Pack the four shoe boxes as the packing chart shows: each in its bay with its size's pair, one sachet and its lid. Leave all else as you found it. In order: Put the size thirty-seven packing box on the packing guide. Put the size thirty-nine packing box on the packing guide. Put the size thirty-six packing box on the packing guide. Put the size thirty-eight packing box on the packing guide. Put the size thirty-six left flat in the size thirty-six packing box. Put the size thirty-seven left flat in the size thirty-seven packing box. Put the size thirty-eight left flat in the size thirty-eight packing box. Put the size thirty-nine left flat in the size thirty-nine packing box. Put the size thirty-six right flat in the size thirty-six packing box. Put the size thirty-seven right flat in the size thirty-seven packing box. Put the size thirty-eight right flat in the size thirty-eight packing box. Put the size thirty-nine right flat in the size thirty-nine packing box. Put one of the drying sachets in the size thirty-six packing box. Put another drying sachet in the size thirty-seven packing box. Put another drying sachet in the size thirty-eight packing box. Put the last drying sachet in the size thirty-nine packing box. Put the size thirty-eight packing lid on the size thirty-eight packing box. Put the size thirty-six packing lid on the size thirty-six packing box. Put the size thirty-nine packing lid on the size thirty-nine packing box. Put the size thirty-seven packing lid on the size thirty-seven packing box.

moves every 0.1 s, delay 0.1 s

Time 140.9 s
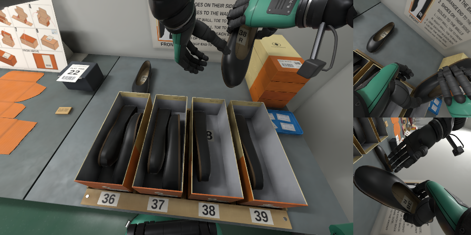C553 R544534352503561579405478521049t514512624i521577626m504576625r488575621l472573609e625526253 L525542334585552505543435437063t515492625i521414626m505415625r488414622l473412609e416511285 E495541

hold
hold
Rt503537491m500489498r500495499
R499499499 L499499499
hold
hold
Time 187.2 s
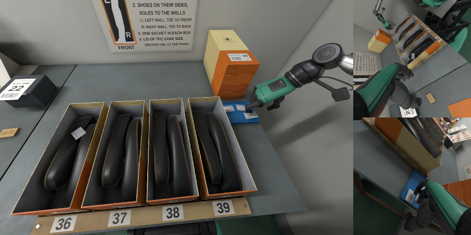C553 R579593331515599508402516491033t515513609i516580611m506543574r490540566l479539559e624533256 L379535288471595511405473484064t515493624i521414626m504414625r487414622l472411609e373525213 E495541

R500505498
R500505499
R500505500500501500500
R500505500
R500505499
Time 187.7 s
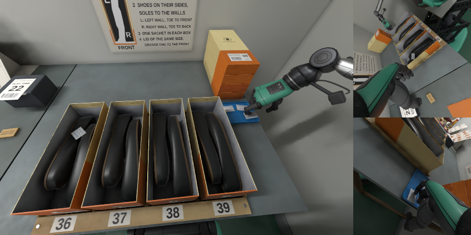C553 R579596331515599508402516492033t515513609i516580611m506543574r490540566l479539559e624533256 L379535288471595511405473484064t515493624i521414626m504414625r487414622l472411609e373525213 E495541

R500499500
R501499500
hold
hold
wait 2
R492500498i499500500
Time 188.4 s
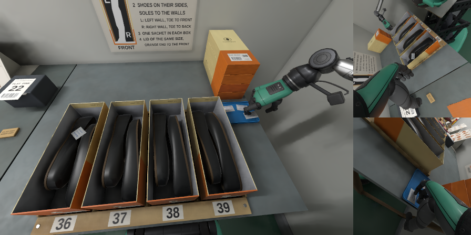C553 R579596331515599508402516492033t515513609i516580610m506543574r490540566l479539559e625533256 L379535288471595511405473484064t515493624i521414626m504414625r487414622l472411609e373525213 E495541

R483501497
R480500498
R480500498
R480500498
R481500498
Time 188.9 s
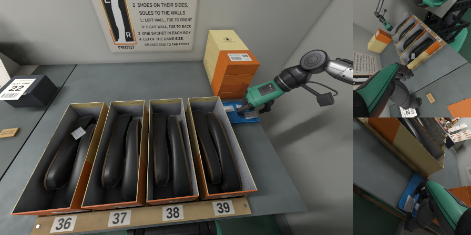C553 R571596330515599508402516492033t515513609i515580610m506543574r490540566l479539559e624534257 L379535288471595511405473484064t515493624i521414626m504414625r487414622l472411609e373525213 E495541

R487498499499500501500
R493497499499500503500
R493498499498499506500
R490501499497499509500
R489504500498500509500
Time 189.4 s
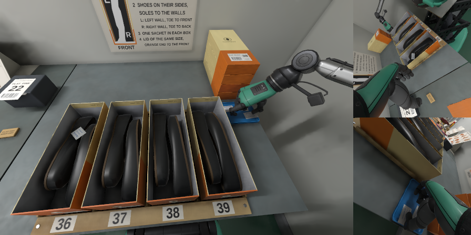C553 R564596329511599506401511491033t515513609i515580610m506543574r490540566l479539559e623535259 L379535288471595511405473484064t515493624i521414626m504414625r487414622l472411609e373525213 E495541

R491506500498500507500
R494507499499500504500
R498507499500500502500
hold
R501503500
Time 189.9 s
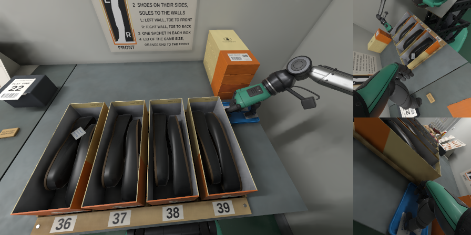C553 R559599328500600503400500491033t515514609i515580610m506543574r490540566l479539559e622536260 L379535288471595511405473484064t515493624i521414626m504414625r487414622l472411609e373525213 E495541

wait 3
Rt501499501
hold
Rt501498501
hold
Rt500498501
hold
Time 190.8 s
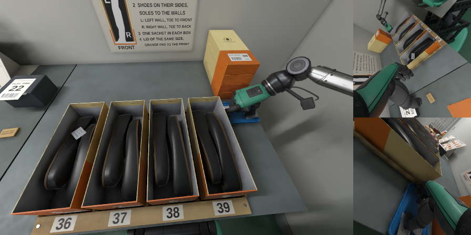C553 R559599329500600504400501491033t515514609i515580610m506543574r490540566l479539559e622536261 L379535288471595511405473484064t515493624i521414626m504414625r487414622l472411609e373525213 E495541

Rt500499501
hold
R503499500
R507491500500499499500
R513478500501497497500
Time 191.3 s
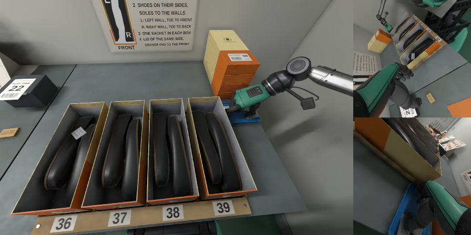C553 R560599329500600503400501491034t515513610i515580610m506543574r490540566l479539559e622536261 L379535288471595511405473484064t515493624i521414626m504414625r487414622l472411609e373525213 E495541

R522462500502495495500
R529452501502493494500t500501499
R532455502502492493500
R530469503502492493500
R522497505502495495500
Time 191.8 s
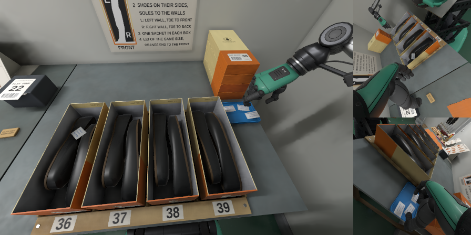C553 R572580329509599508402510481034t515513609i515580610m506543574r490540566l479539559e624532258 L379535288471595511405473484064t515493624i521414626m504414625r487414622l472411609e373525213 E495541

R513522507501497497500e499500503
R506535506
R501535505
R499527502
R500515500
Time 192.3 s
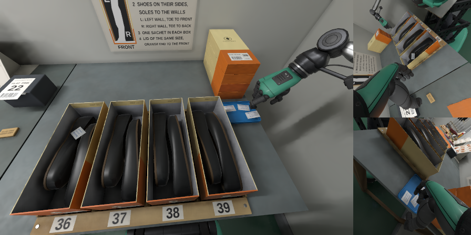C553 R579589332513599510404515476033t515513609i515580610m506543574r490540566l479539559e623533259 L379534288471595511405473484064t515493624i521414626m504414625r487414622l472411609e373525213 E495541

R501506499
hold
R500500500
hold
R500500500
R501501499500501499500
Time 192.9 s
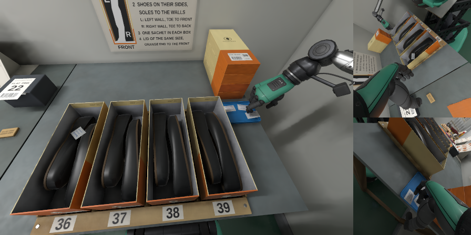C553 R579593332513599510404515476033t515513609i515580610m506543574r490540566l479539559e623533259 L379534288471595511405473484064t515493624i521414626m504414625r487414622l472411609e373525213 E495541

R501503498500502499500
R501504498500503500500
R501504498
R501504498500501500500
R500504499
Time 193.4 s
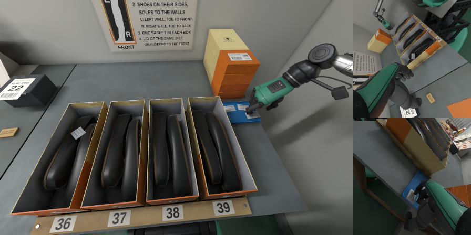C553 R579595332514599510404516479033t515513609i515580610m506543574r490540566l479539559e623534258 L379534288471595511405473484064t515493624i521414626m504414625r487414622l472411609e373525213 E495541

R500505500
R500499500
Ri500501501
hold
hold
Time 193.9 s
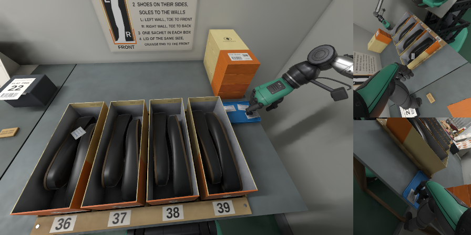C553 R580596331514599510403516479033t515514609i515580610m506543574r490540566l479539559e623534258 L379534288471595511405473484064t515493624i521414626m504414625r487414622l472411609e373525213 E495541

R500500500
hold
R499500500
R491500500
R483501499
R480501499
R480500498
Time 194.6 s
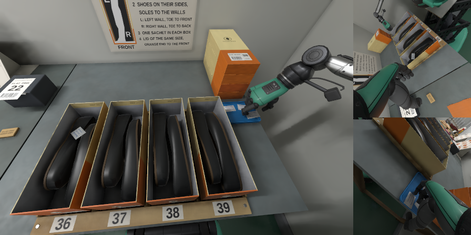C553 R575596331514599510403516479033t515514609i515580611m506543574r490540566l479539559e623534259 L379534288471595511405473484064t515493624i521414626m504414625r487414622l472411609e373525213 E495541

R480500498
R481499498
R487498499499500501500
R492497499498500503500
R492499499497500506500
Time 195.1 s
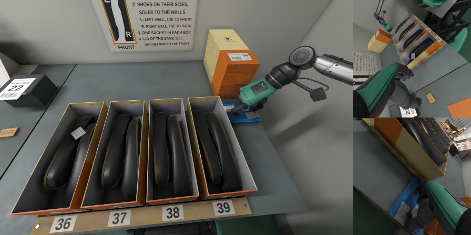C553 R566595330513599509403515479033t515514609i515580611m506543574r490540566l479539559e622535262 L379534288471595511405473484064t515493624i521414626m504414625r487414622l472411609e373525213 E495541

R490502498497500509500
R490504498497500509500
R492505499497500507500
R495507499
R499508500
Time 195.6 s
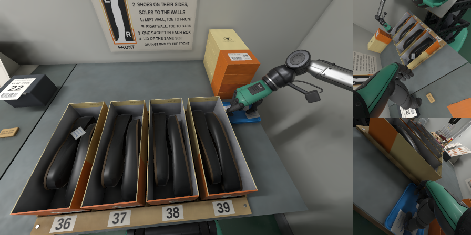C553 R561597329500600503402501479033t515514609i515580611m506543574r490540566l479539559e621537263 L379534288471595511405473484064t515493624i521414626m504414625r487414622l472411609e373525213 E495541

R500505499
hold
hold
hold
Rt500499501
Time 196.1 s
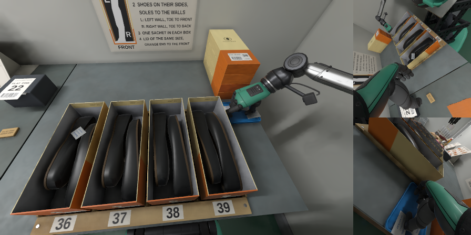C553 R560599329500600503402501479033t515514609i515580610m506543574r490540566l479539559e621537264 L379534288471595511405473484064t515493624i521414626m504414625r487414622l472411609e373525213 E495541

R503496500
R508487500500499499500
R517472500502499497500
R526456499503500495500
R531451499503500493500
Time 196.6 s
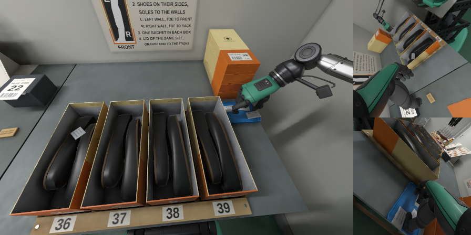C553 R566590329503600505403504478034t515513610i515580611m506543574r490540566l479539559e622535262 L379534288471595510405473484064t515493624i521414626m504414625r487414622l472411609e373525213 E495541

R532457499503499492500
R528479502502499494500
R518507505501500496500
R510528506e499500503
R503537506e498502505
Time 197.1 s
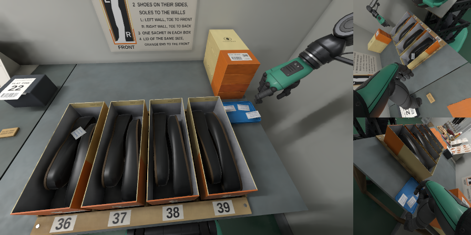C553 R579580331513599509404515478034t515513610i515580611m506543574r490540566l479539559e624532257 L379534288471595511405473484064t515493624i521414626m504414625r487414622l472411609e373525213 E495541

R501533504501500499500e498507504
R500523501e499505502
R500511500
hold
hold
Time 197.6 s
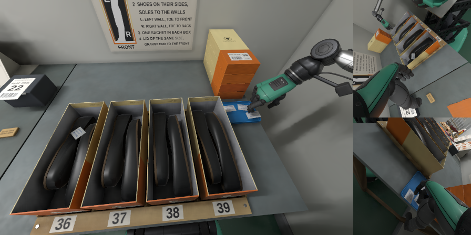C553 R580593332514599510404516478034t515513610i515580611m506543574r490540566l479539559e623533259 L379534288471595511405473484064t515493624i521414626m504414625r487414622l472411609e373525213 E495541

hold
R500501499
R500503499500501500500
R501504499500502500500
R501504498500502500500
R501505498
R501505499
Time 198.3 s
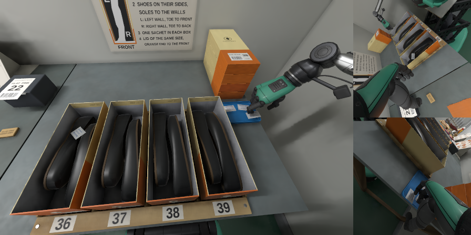C553 R580594332514598510403516480034t515513610i515580611m506543574r490540566l479539559e624533258 L379534288471595511405473484064t515493624i521414626m504414625r487414622l472411609e373525213 E495541

R500505500
R500500500
hold
hold
hold
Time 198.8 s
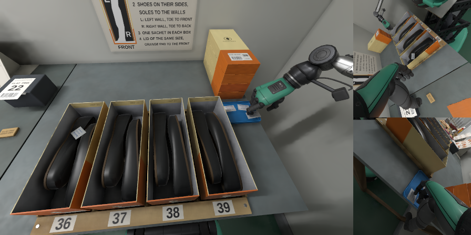C553 R580595332514599510403516480034t515513610i515580610m506543574r490540566l479539559e624533258 L379534288471595511405473484064t515493624i521414626m504414625r487414622l472411609e373525213 E495541

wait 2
R491500500
R482501499
R478501499
R478500499
R479499499
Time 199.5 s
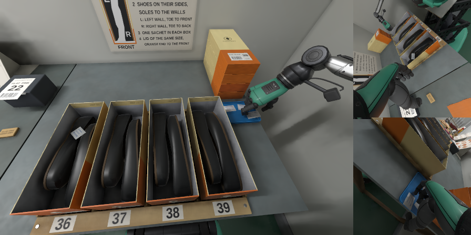C553 R574596331514599510403516480034t515513610i515580611m506543574r490540566l479539559e623534259 L379534288471595511405473484064t515493624i521414626m504414625r487414622l472411609e373525213 E495541

R480499498
R487498498499500501500
R493497499498500503500
R492499499497500506500
R489502498497500509500
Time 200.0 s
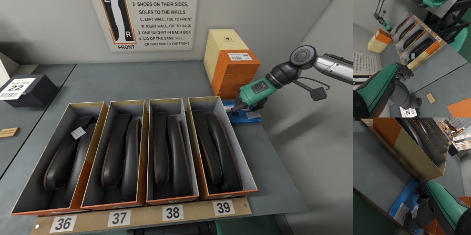C553 R566595331513599508403514480034t515513610i515580611m506543574r490540566l479539559e622535262 L379534288471595511405473484064t515493624i521414626m504414625r487414622l472411609e373525213 E495541

R490504498497500509500
R492505499497500507500
R495507499498500504500
R498508499
R500505500
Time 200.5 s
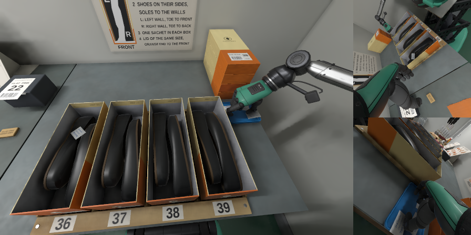C553 R561598330500600503402500480034t515513610i515580611m506543574r490540566l479539559e621537263 L379534288471595511405473484064t515493624i521414626m504414625r487414622l472411609e373525213 E495541

hold
hold
hold
R506491499500499499500t500500499
R513479499501499498500
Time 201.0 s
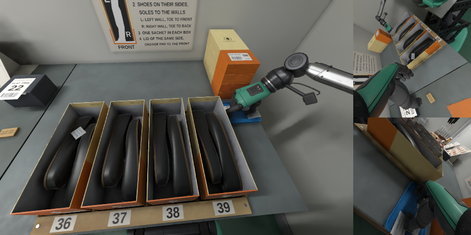C553 R560599330500600503402500480034t515513610i515580610m506543574r490540566l479539559e621537264 L379534288471595511405473484064t515493624i521414626m504414625r487414622l472411609e373525213 E495541

R521463499502500496500
R529453498503500494500
R533454499503500493500t500500501
R532465500503500493500
R524493503502500494500
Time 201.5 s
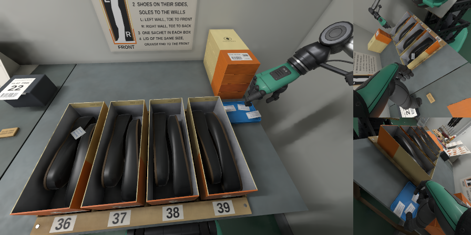C553 R573580329508599508403509479033t515513609i515580611m506543574r490540566l479539559e624532258 L379534288471595511405473484064t515493624i521414626m504414625r487414622l472411609e373525213 E495541

R514519505501500496500
R506534506e499503503
R502537505e498503505
R500528503
R500517500
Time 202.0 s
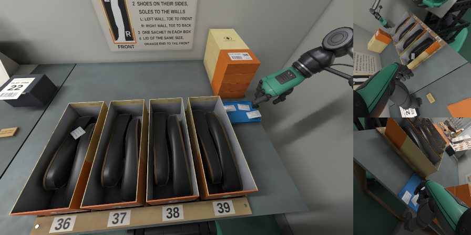C553 R580588332514599510403515479033t515513610i515580611m506543574r490540566l479539559e624532258 L379534288471595510405473484064t515493624i521414626m504414625r487414622l472411609e373525213 E495541

hold
hold
R500500500
hold
hold
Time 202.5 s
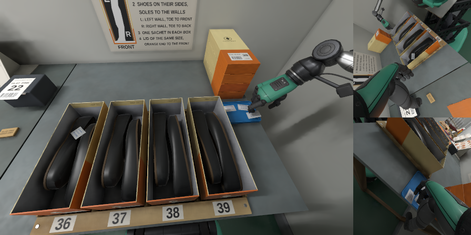C553 R580593332514599510403516480033t515513610i515580611m506543574r490540566l479539559e624533258 L379534288471595511405473484064t515493624i521414626m504414625r487414622l472411609e373525213 E495541

hold
R500500500
R499502500
R499505499
R500505499
R500505499
R500505500
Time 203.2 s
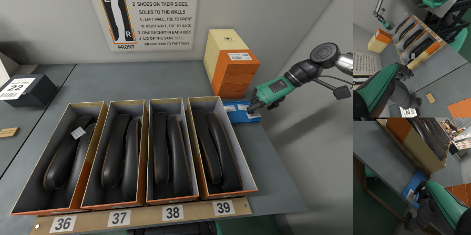C553 R580595332514599510403516480033t515513610i515580611m506543574r490540566l479539559e624533258 L379534288471595511405473484064t515493624i521414626m504414625r487414622l472411609e373525213 E495541

R500505500
R500499500
hold
hold
R500500500
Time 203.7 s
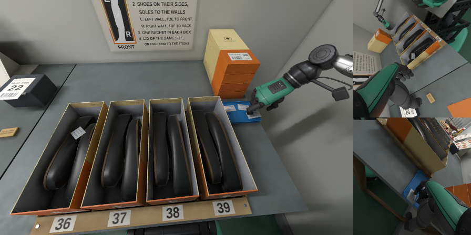C553 R580595332514599510403516480033t515513610i515581610m506543574r490540566l479539559e623534258 L379534288471595511405473484064t515493624i521414626m504414625r487414622l472411609e373525213 E495541

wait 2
R491500499
R482501498
R479501497
R479500497
R480499498
